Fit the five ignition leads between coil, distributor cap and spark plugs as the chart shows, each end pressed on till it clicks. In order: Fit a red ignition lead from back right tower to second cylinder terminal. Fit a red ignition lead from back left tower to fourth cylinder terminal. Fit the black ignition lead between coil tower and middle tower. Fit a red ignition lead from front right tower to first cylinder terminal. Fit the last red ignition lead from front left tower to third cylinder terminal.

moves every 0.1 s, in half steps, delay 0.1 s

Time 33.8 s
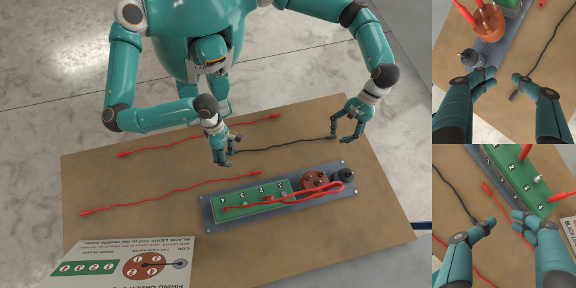C570 R512698312530589466465477409025t500478645i512520647m488520647e424670334 L611696330479589460441521578025t500522645i512480647m488480646e622656428

R520528533511480528500 L519532527519520476500
R520532533510480529500 L520538526520520475500
R518534532510478529500 L519540523518520474500
R518540529510478529500e555488502 L518544520516520472500
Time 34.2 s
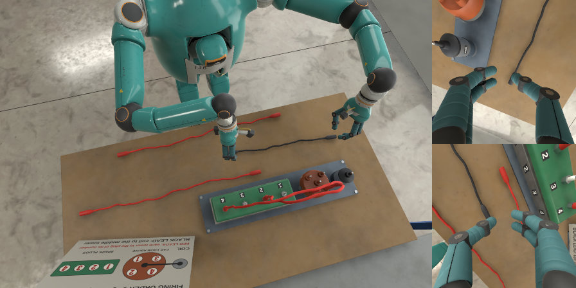C570 R516704320514596477485480403025t500478645i512520647m488520647e436667333 L616703337492597476457518589025t500522645i512480647m488480646e621654426

R516544524510480529500e553476501 L519548518515520474500
R515544518510482527500e551482505 L515548514516518477500
R512542514507484523500e546496509 L511544509515516479500
R508536510505486519500e539498509 L507538504511514481500
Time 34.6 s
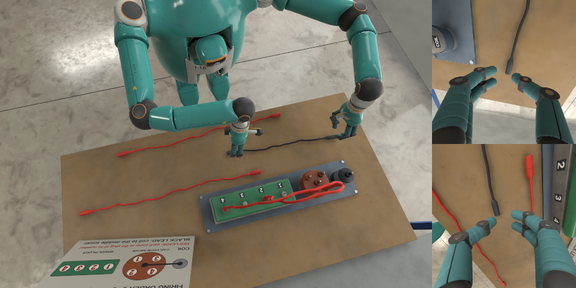C570 R519714325495599486504486401025t500478645i512520647m488520647e448664334 L620713342508599488475514596025t500522645i512480647m488480646e620656423

R504528505505490515500e528494507 L503530502508510486500
R502520501503492511500e519490504 L502520501505506491500
R500514500501496505500e511492502 L500514500503504495500
R500506500501498503500e504496500 L500508500502502497500
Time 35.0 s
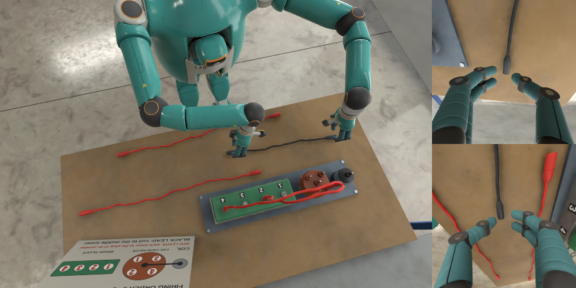C570 R520720327484598488515491402025t500478645i512520647m488520647e455663336 L621720342518598493484509598025t500522645i512480647m488480646e619658420

R500500500e503498499
hold
hold
R499520502 L499518502500498500500
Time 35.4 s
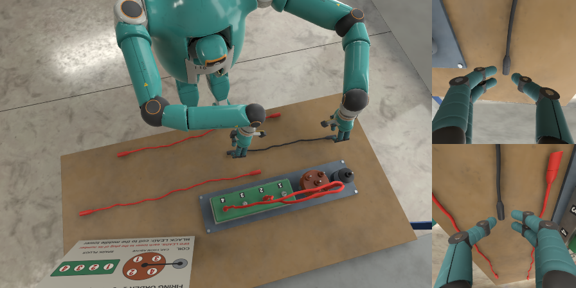C570 R520721327483598488516491402025t500478645i512520647m488520647e455662336 L621721342519598494485509599025t500522645i512480647m488480646e619659420

R495540504 L497538501
R495544504 L497546501
R499536502t500504500i500495500m500496500 L500538500t500496500i500505500m500503500
R500528500t500505500i500494500m500495500 L500528500t500495500i500506500m500504500
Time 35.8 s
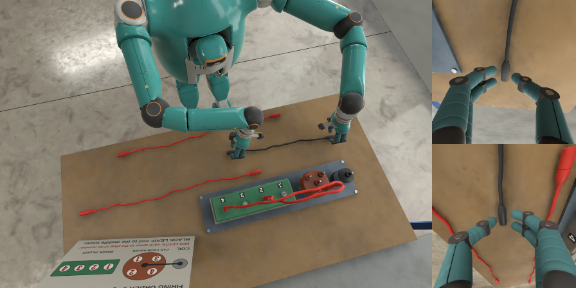C570 R519727327483598489516491402025t500478645i512520647m488520647e455666336 L621727342519598495484509598025t500522645i512480647m488480646e618661420

R500520500t500505500m500495500 L500518500m500504500
R500510500t500505500i500494500m500495500 L500510500t500495500i500506499m500504500
Rt500504500i500494500m500495500 Lt500495500i500506500m500504500
Rt500499500i500499500m500495500 Lt500501500i500501500m500504500
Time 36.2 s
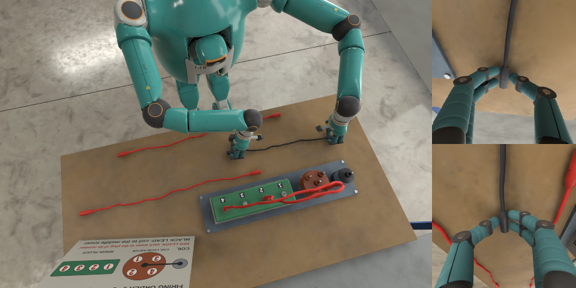C570 R519731328483598489516491402014t500484645i512515647m488515647e455668337 L621731343519598494484509598015t500517645i512485647m488484646e618663419

Rt500501500i500497499m500499500 Lt500501500m500504501
Rt500516493i500486494m500488495 Lt500492497i500508497m500505498
R499506497500500500500t500531483i500475487m500477488 Lt500476489i500520492m500516493
Rt500539474i500467481m500469482 Lt500463477i500530484m500526485
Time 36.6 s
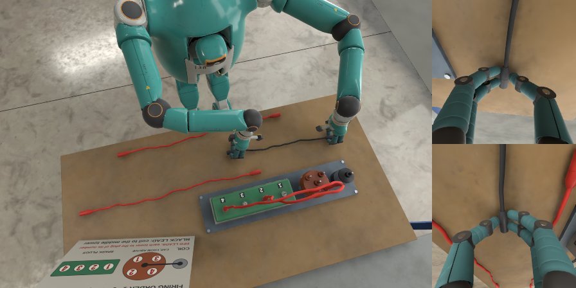C570 R519731328483598489516491402011t500485645i512513647m488513647e455668337 L621731342519598494484509598012t500516645i512486647m488487647e618663419

Rt500537475m500470483 Lt500462473i500532481m500529483
R499500497m500471483 L500500500t500463474i500533481
R501484498499502495500 L500482500497498505500
R501460498500504488500 L499458497494494510500t500464476
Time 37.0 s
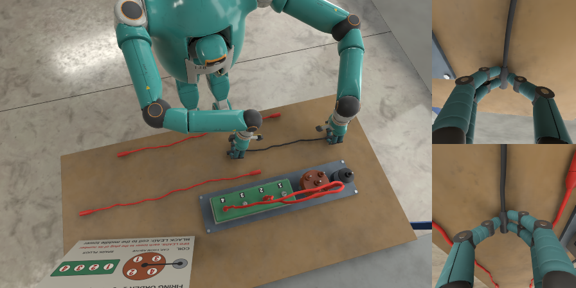C570 R519732328483598489516491402008t500487644i512513647m488511646e455668337 L621731343519598494484509598008t500513644i512487647m488488646e618663419

R505434499499508483500t500532480i500471484m500474486 L500432496491490515500
R508420498499510478500t500527485i500475488m500479490e470464487 L499418497490488520500
R513412494499512474500t500526486i500476488 L503412495490486524500
R520408491498514471500 L503410490488484528500
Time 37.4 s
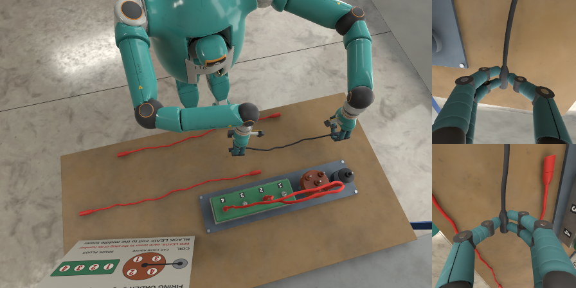C570 R521719327495599488510489401008t500487644i512513647m488511646e449663334 L621718342509599490477512596008t500513644i512487647m488488646e620658423

R522416490498516471500 L506416490487482530500
R524422487500516469500 L507420488487482530500
R527430486500516469500 L508432486488482528500
R530438485498516471500 L508440486488482528500
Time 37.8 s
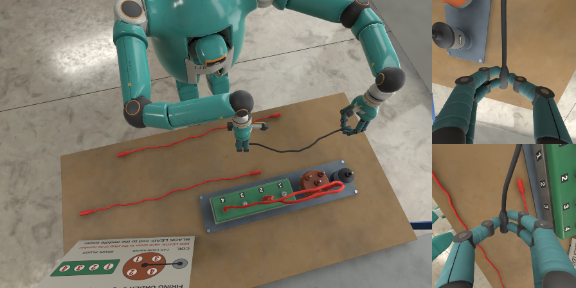C570 R526700324516598487495487401008t500486644i512513647m488511646e444657332 L622699339490597480461515591008t500513644i512487647m488488646e621652425

R534446483498516471500 L509446485488482528500
R536452482498516471500 L510450483488480528500
R537458480497518470500 L510458480488480528500
R538464479497518470500 L510464480486480527500
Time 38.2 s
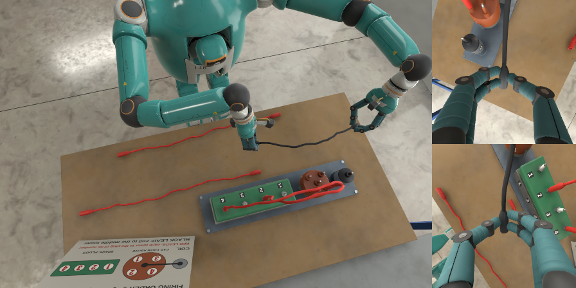C570 R534687321535592483480489403008t500486644i512513647m488511646e443656332 L623687335473591469445512583008t500513644i512487647m488488646e621650424

R541468478496518472500e503502499 L511470478486478527500
R543472479496518472500e506504501 L511476478487478525500
R546480478496518472500e511512504 L510480476486480524500
R549484476494518471500e516518505 L508482475483480525500
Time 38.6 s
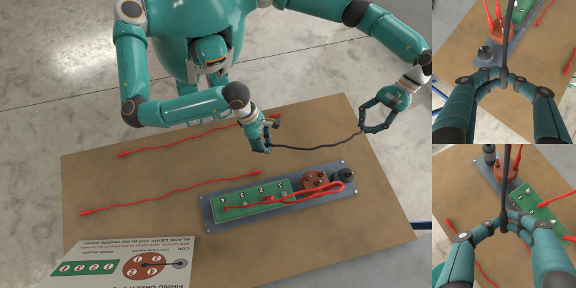C570 R543679316551582474464493407008t500486644i512513647m488511646e444657332 L625679330462581455430507572008t500513644i512487647m488488646e621651424

R550492474493518473500 L505492473483478525500
R553498473491518472500 L504498470484478523500
R556500473489518472500 L503498467482480522500
R556506473489518472500t500528484i500474487m500478489 L502506466480480523500
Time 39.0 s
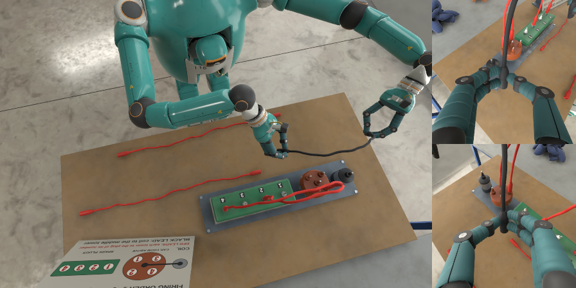C570 R555677310563568463451498413008t500486644i512513647m488511646e448661333 L626677324457567439419502559008t500513644i512487647m488488646e621655426

R561514471487518471500t500531481i500471485m500475487 L499514462478480522500
R565518469484516472500t500534477i500468482m500472484 L496520460477480519500
R568526468484516472500t500536476i500467481m500471483 L492526455475482518500
R569534466481514473500 L488532453474484517500
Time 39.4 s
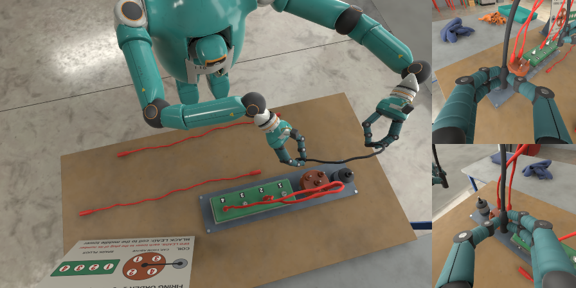C570 R569678303570550448440502420008t500487644i512513647m488511646e457669338 L626679315458549423411496546008t500513644i512487647m488488646e621663427

R566538467479512476500e555538540 L486538452473486514500
R560538470479510481500e556532543 L484540456475490511500
R549534476481506484500e552534545 L485536463480492507500
R538534483486504489500e547534546 L485530470484494504500
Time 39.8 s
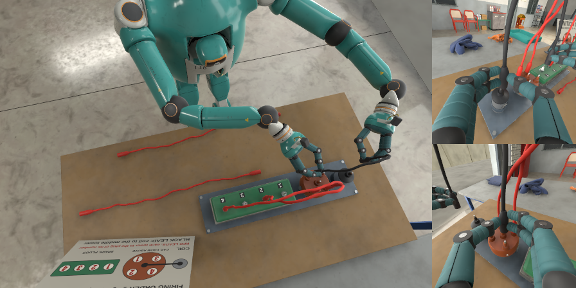C570 R583685296571529436433503426008t500487644i512513647m488511646e469677346 L623686304462528412408494538008t500513644i512487647m488488646e616677425

R526522488490502494500e534524537 L489518479489496503500
R516514493493500496500e522514525 L494512487493498500500
R505508496t500531481i500471484m500474486 L497508493
Rt500526485i500475487m500479489
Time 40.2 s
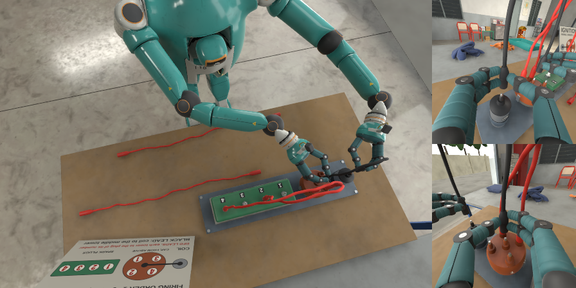C570 R590690292572519433432501427008t500487644i512513647m488511646e477683354 L621690299465519408406496535008t500513644i512487647m488488646e612683422

Rt500525487m500479490
R500502500t500526486
R500504500 L498504499
R500514500501500503500 L498514499499500497500t500465477i500534480m500529483
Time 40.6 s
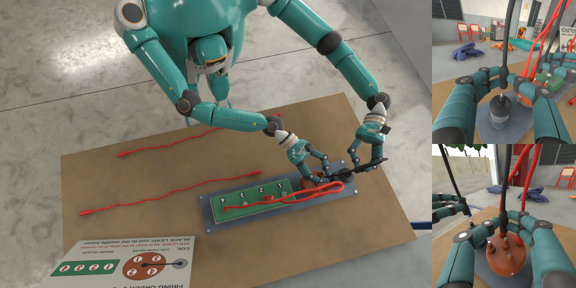C570 R590690292572519433432501427008t500486644i512513647m488511646e477683354 L620691299465518408406496535008t500513644i512487647m488488646e612684421

R498526499500500504500 L497526501501500494500
R500526500 L499526502
R500520500 L500520500499500497500
R500520500e508514514 L500518500
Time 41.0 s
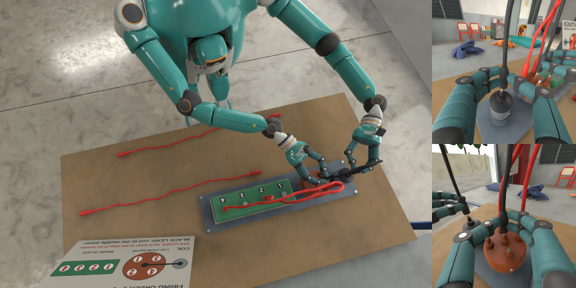C570 R590695292572520433432500427008t500486644i512513647m488511646e477684355 L620695299465520408406498535008t500513644i512487647m488488646e611685421

R502524501501500503500e509516517 L500524500
R502530501e508512514 L500530500503500499500
R501534498e507508511 L499534497
R501534498503500502500t500528484i500474486m500478488 L498534496504502498500
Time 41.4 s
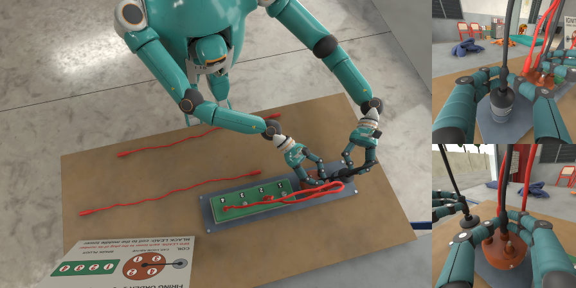C570 R590700292571520433432499427008t500487644i512513647m488512646e479687358 L620700299466520408406499535008t500513644i512487647m488488646e610688421

R502540497t500531481i500471484m500475486 L498542496505502499500
R503542495505502503500t500534478i500468482m500471484 L499542495507500500500
R504540493506502506500t500536475m500470483 L499544495t500464475i500533482m500529484
L499540495
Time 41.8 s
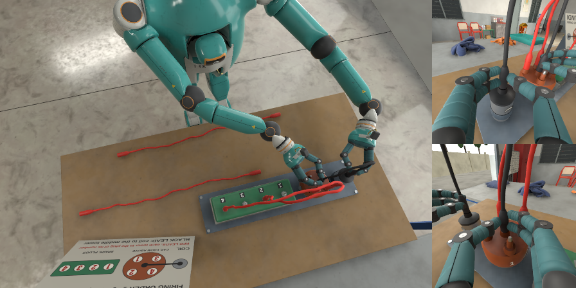C570 R590702292571521433432499427008t500487644i512513647m488512646e480686360 L620702299466521408406500535008t500513644i512487647m488488646e608688419

Rt500535476
R503528495503500502500 L499526495
R501518494 L498518496504502500500
R500514496503502502500 L499514497503502499500
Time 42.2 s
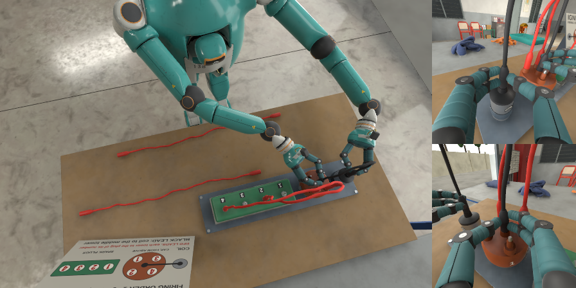C570 R590702292572521433432500427008t500488643i512513647m488512646e481686360 L620702299466521408406499535008t500512644i512487647m488488646e608688419

R502512497 L499512497
hold
hold
R501504498502500501500 L498504499502502501500
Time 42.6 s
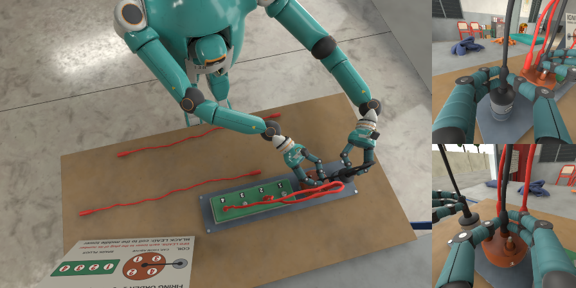C570 R590702292571521433431500427008t500488643i512513647m488512646e480688359 L620702299466520408406499535008t500513644i512487647m488488646e609688420

R500498500500500500500t500528483i500474487m500477488 L498498499t500471483i500526487m500522489
R500496500t500510496i500491497m500492497 L497496501500500500500t500490496i500509497m500508497
Rt500499500i500501500m500501500 Lt500501500i500499500m500499500
Rt500498500i500502500m500502500 Lt500502500i500498500m500498500
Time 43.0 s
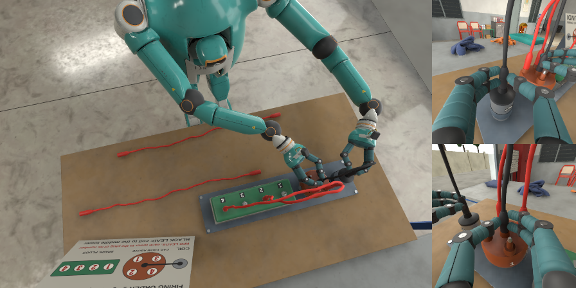C570 R590702292571521433431499427010t500487644i512514647m488513646e479688359 L620702299466521408406499535010t500513644i512486647m488487646e609688421

Rt500497500i500503500m500503500 Lt500503500i500498500m500498500
L500502500i500498500
Li500498500
R500508500i500502500m500502500 Lt500500499m500500499
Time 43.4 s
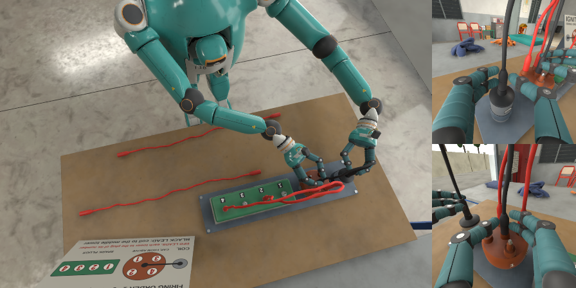C570 R590701292571521433431499427016t500483644i512517647m488516646e479688359 L620701299465520408406499535015t500516644i512483647m488484646e609688421

R497504501t500499501m500502500 L499506502
R484492507504500505500t500498501m500502500 L502494513504502498500t500499500
R469482514506498510500 L502482524510504494500
R447476519508494514500e434502454 L492474533516506489500t500500501i500498500m500499501
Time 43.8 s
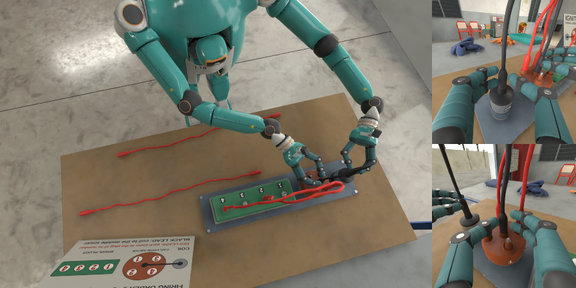C570 R588699293571524433432499427019t500482645i512518647m488518646e477688358 L620699301465522409407500536015t500516644i512483647m488484646e610687422

R423474520511492521500 L481474535518506485500t500502501
R406478517512492526500t500499500 L472476532519508483500t500503501i500499500m500498501
R400482512512490526500t500497500i500502499m500502500e409484450 L463482527520510482500t500505500i500498499m500497500
R395486508511490525500e406476454 L459486522520512482500t500504500m500497500
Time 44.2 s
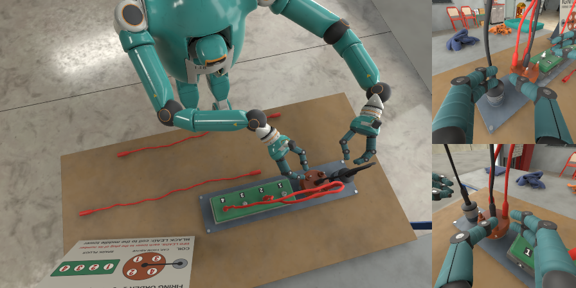C570 R570694298569539440437494423020t500481645i512518647m488518646e461688347 L616694308464538415409505541019t500518645i512481647m488482647e617678430

R391488503511488525500i500502500m500502500e407472461 L458488519520512482500
R392492498511488525500e409470469 L456492516519512483500i500499500
R393494497510490522500e412468476 L455496513519512483500
R395496493508490521500 L454498510517510482500
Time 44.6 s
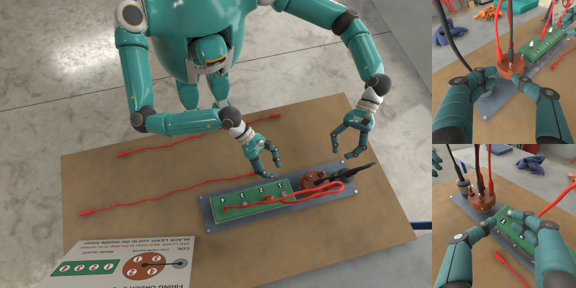C570 R546692299565556449445488417024t500479645i512521647m488520646e441682339 L606692313463555425414511550024t500521645i512480646m488480647e621668431

R394496491508490521500 L453498509516510484500
R392498490508490521500 L454500507516512484500
R392502490508488521500 L455502506515512483500t500501501
R393504488508488521500e418464505 L454504503514510485500
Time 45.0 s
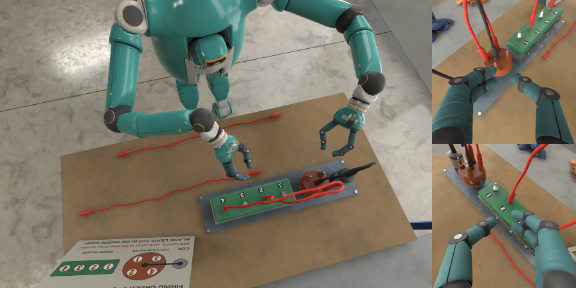C570 R523691297559568457454484412025t500479645i512521647m488520646e422676336 L596691315466568436420515558024t500521645i512480646m488480647e621661427

R394504486507490520500 L455504501515510486500
R394504486507490520500 L453504500515510486500
R394508486507490520500 L453508500513510487500
R396508483505490519500 L454510498513510487500
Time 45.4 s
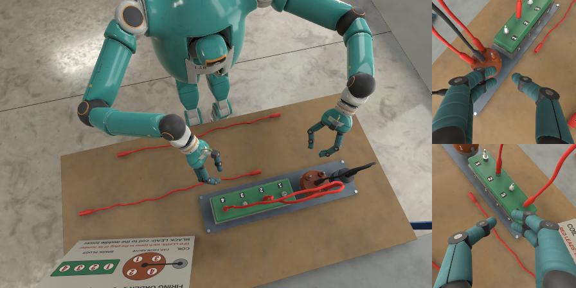C570 R499692295551579465465482408025t500479645i512521647m488520646e404669338 L586692316470579446427517566025t500522646i512480646m488480647e619658420

R396510483505490519500 L454510498513512487500
R396510483506490517500 L455510497513512487500
R396512483506490517500 L455512497514510485500
R397512481505490519500 L454512496511510486500
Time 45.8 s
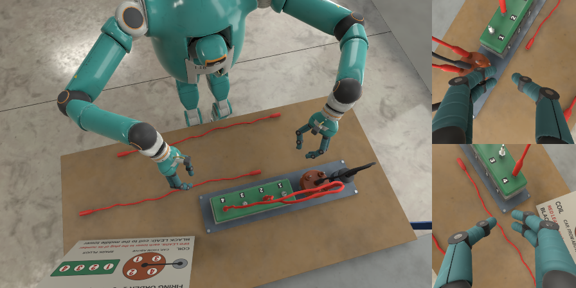C570 R476695291542586472475481405025t500479645i512521647m488520646e391664344 L576695315474586456435518574025t500522646i512480646m488480647e615656412

R396514480505490519500 L455512494511510486500
R396514480504490516500e462474524 L456516495513510487500
R396516480503490518500 L456516492511510486500
R398516479503490518500 L457516491511510486500
